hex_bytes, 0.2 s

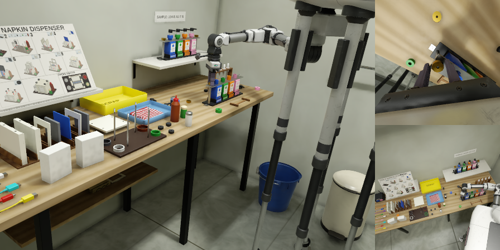R 163 455 1760, 0 100 0, -20 0 98, 37. Base. Camera 581, 3 38 93, 100 -8 0

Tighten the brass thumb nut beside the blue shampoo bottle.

8008008008078007DAAA2800800800
